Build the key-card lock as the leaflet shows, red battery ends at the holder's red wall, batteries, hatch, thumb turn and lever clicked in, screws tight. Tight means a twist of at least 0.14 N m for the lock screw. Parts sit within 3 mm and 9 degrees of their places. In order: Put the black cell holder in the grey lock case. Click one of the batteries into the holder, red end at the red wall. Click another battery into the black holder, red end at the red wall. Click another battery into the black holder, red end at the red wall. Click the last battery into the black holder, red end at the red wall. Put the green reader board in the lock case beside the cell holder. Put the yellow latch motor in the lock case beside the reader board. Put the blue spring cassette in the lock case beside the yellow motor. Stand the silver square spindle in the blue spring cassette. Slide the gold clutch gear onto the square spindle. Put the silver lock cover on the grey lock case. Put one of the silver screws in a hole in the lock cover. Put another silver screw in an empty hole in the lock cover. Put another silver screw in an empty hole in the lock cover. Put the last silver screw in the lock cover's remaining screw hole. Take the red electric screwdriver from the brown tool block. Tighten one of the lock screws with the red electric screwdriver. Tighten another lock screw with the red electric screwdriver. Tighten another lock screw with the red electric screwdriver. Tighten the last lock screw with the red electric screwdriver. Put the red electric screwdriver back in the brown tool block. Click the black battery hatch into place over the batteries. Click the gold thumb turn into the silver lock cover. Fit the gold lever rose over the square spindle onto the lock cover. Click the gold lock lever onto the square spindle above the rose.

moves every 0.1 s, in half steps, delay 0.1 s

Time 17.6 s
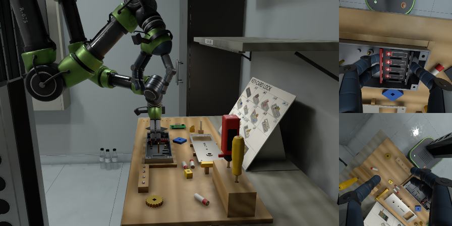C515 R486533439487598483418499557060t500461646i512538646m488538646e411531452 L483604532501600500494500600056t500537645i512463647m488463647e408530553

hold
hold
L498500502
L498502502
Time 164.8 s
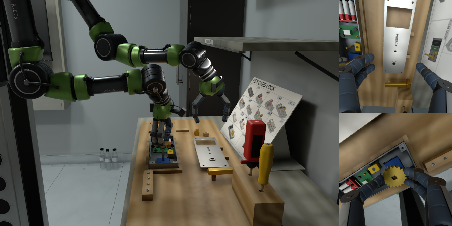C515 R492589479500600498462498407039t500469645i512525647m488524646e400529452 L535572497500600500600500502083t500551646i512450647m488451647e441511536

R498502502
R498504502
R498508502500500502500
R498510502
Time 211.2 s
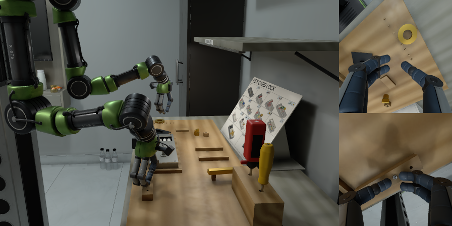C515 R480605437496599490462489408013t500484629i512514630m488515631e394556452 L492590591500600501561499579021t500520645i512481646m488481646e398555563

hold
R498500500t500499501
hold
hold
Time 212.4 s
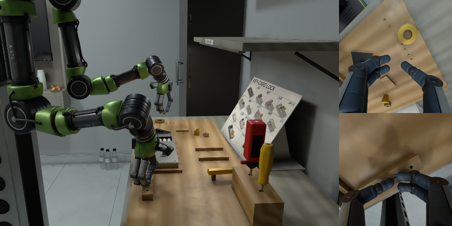C515 R480605437496599490462489408002t500490629i512509630m488509631e394556452 L492590591500600501561499579021t500520645i512481646m488481646e398555563

Rt500504500i500495500m500495500
Rt500501499i500499499m500500499
Rt500502497i500497497m500500498
Rm500501499
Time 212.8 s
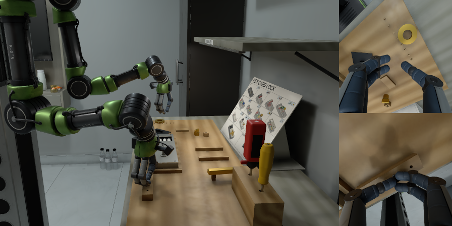C515 R480605437496599490462489408000t500492630i512509632m488505630e394556452 L492590591500600501561499579021t500520645i512481646m488481646e398555563

Rt500504498i500495498m500498500
Rm500498500
hold
hold
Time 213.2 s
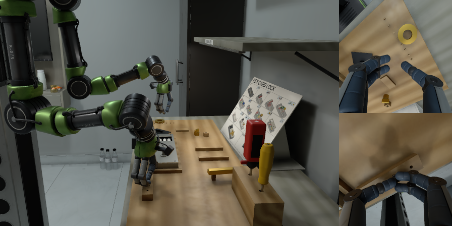C515 R480605437496599490462489408000t500492629i512509631m488505630e394556452 L492590591500600501561499579021t500520645i512481646m488481646e398555563

R498498500
hold
R498496500
hold
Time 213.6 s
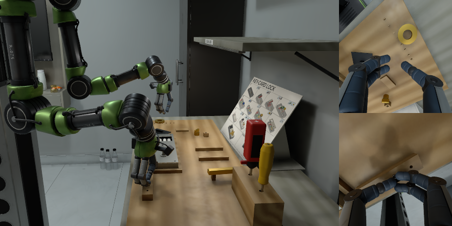C515 R480605437496599490463489408000t500492629i512509632m488504629e394556452 L492590591500600501561499579021t500520645i512481646m488481646e398555563

R498496500
R498496500
R498494500
R498492500
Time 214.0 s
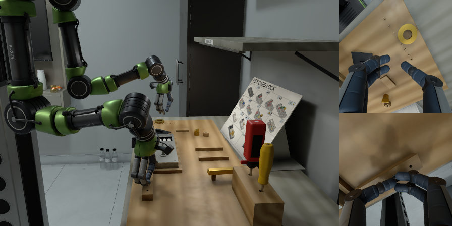C515 R480604437496599490463489408000t500492629i512509632m488504629e394556452 L492590591500600501561499579021t500520645i512481646m488481646e398555563

R498492500
R500492500
R500490500t500503499i500494497
R498488500
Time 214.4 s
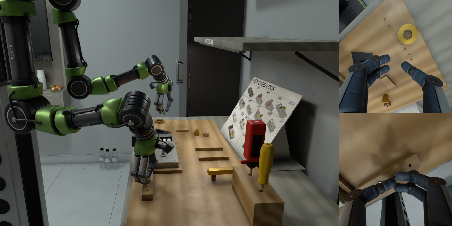C515 R480603437496599490462489408000t500492629i512509632m488504629e394556452 L492590591500600501561499579021t500520645i512481646m488481646e398555563

R498488500
R498488500
hold
hold
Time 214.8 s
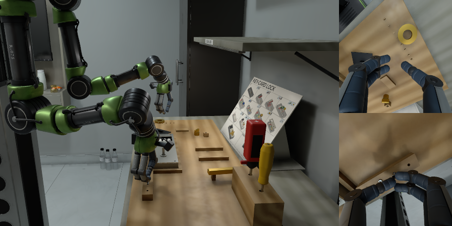C515 R480601437496599490463489408000t500492630i512508631m488504629e394556452 L492590591500600501561499579021t500520645i512481646m488481646e398555563

hold
hold
R498494500
R498488502
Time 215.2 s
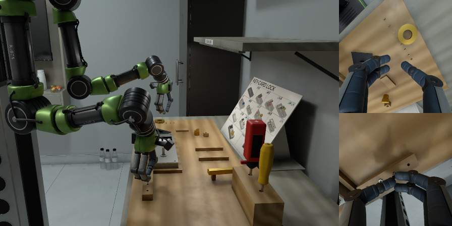C515 R480601437496599490463489408000t500492630i512508631m488504629e394556452 L492590591500600501561499579021t500520645i512481646m488481646e398555563

R498478504
R497468510
R498460532502500500500
R499458560
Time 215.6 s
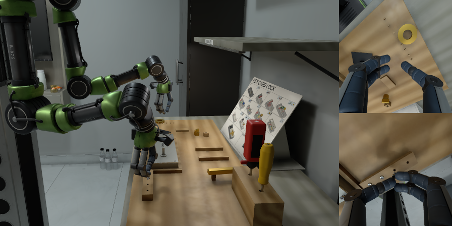C515 R480596439496599490462489408000t500492630i512508631m488504629e394556452 L492590591500600501561499579021t500520645i512481646m488481646e398555563

R498466600504500498500
R496474630504500498500
R495484653506500499500
R495492661506500499500
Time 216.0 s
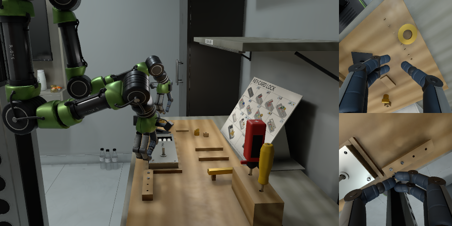C515 R480591459497600492462491408000t500492630i512508631m488504629e392555451 L492590591500600501561499579021t500520645i512481646m488481646e398555563

R494498663508500497500
R496500663508500497500
R496500663508500497500
R496500663506500497500
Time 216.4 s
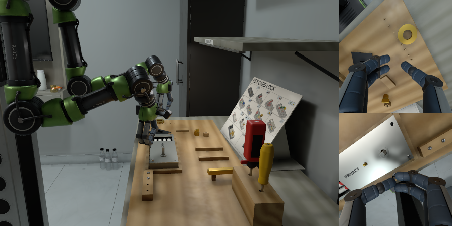C515 R480591483498600495462494408000t500492630i512508631m488504629e392555450 L492590591500600501561499579021t500520645i512481646m488481646e398555563

R496500663508500497500
R496502663
R497506659508500497500
R498512649
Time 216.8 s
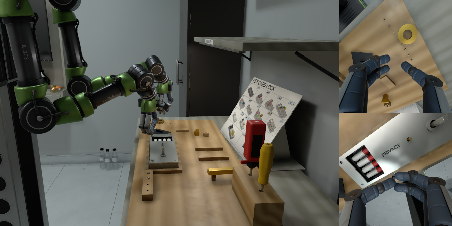C515 R479591512499600498462497407000t500492630i512508631m488504629e400556453 L492590591500600501561499579021t500520645i512481646m488481646e398555563

R497526623506500497500
R499536591
R498532550
hold
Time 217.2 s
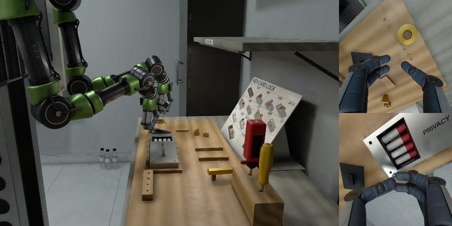C515 R479596532500600500462500407000t500492630i512508631m488504629e407555460 L492590591500600501561499579021t500520645i512481646m488481646e398555563

R498504504
hold
hold
hold
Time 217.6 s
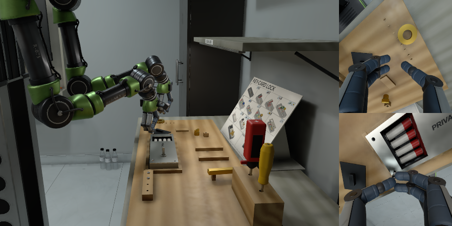C515 R479597534500600501462501407000t500492630i512508631m488504629e408555460 L492590591500600501561499579021t500520645i512481646m488481646e398555563

R500500500
R500502500
R498504500
R498504498
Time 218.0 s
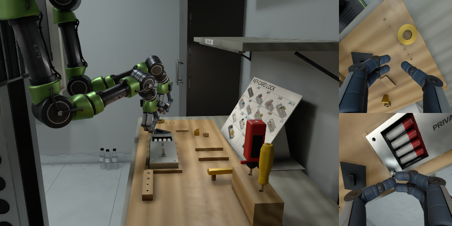C515 R479598534500600501462501407000t500492630i512508631m488504629e408555461 L492590591500600501561499579021t500520645i512481646m488481646e398555563

hold
hold
R498500500
hold
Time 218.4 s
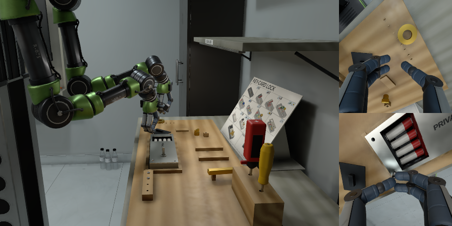C515 R479598534500600501462501407000t500492630i512508631m488504629e408555460 L492590591500600501561499579021t500520645i512481646m488481646e398555563

hold
R498498498508500503500
R498498496513500506500
R497498496519500508500
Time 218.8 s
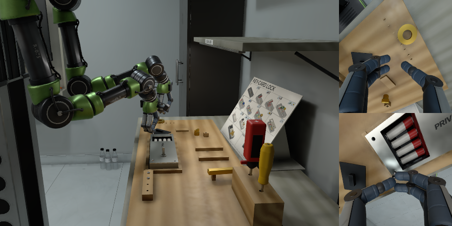C515 R479598534499600503462502407000t500492630i512508631m488504629e408555460 L492590591500600501561499579021t500520645i512481646m488481646e398555563

R497498496519500510500
hold
hold
R498500500502500500500
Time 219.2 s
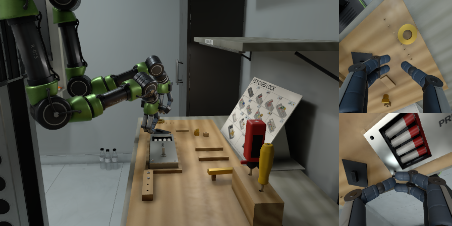C515 R478598534494599512462509408000t500492630i512508631m488504629e407555458 L492590591500600501561499579021t500520645i512481646m488481646e398555563

hold
hold
hold
hold
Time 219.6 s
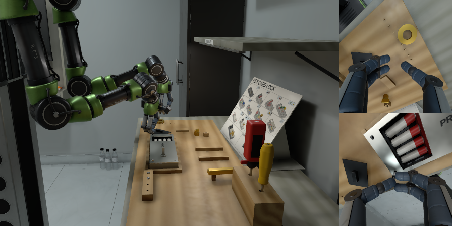C515 R478598534494599513462510408000t500492630i512508631m488504629e407555458 L492590591500600501561499579021t500520645i512481646m488481646e398555563

R498498498
hold
hold
R498500498
